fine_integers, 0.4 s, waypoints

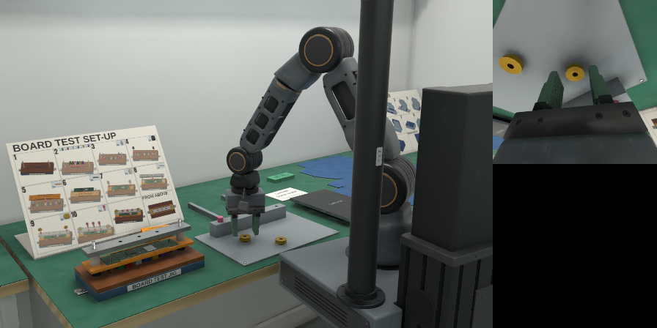R 366 179 840, 0 0 -100, 35 94 0, 43. Base. Camera -693 756 1322, 85 -47 -25, -48 -88 -1
36621,17912,83961,-5553,-30895,-27,4281,0,0,0

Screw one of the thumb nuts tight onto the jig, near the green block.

36601,18025,82181,-5658,-30952,24,4281,10,2,-2
